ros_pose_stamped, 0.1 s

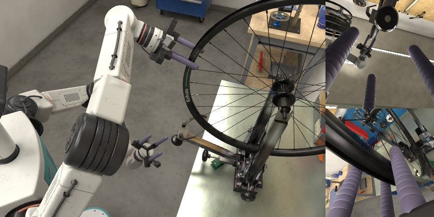R 654 17 558, 78 -45 -43, -52 -85 -4, 47. L 557 83 68, 43 -34 84, 88 36 -31, 88. Camera 279 -540 1082, 28 59 -75, 91 -42 1
right_pose: {position: {x: 0.6537, y: 0.0167, z: 0.5576}, orientation: {x: 0.813, y: -0.237, z: 0.517, w: 0.128}}
right_gripper: {position: 0.0467}
left_pose: {position: {x: 0.5565, y: 0.0828, z: 0.0681}, orientation: {x: 0.013, y: 0.286, z: -0.567, w: 0.772}}
left_gripper: {position: 0.0879}

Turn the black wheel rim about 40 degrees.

right_pose: {position: {x: 0.6480, y: 0.0211, z: 0.5105}, orientation: {x: 0.775, y: -0.218, z: 0.573, w: 0.155}}
right_gripper: {position: 0.0430}
left_pose: {position: {x: 0.5567, y: 0.0831, z: 0.0677}, orientation: {x: 0.012, y: 0.287, z: -0.567, w: 0.772}}
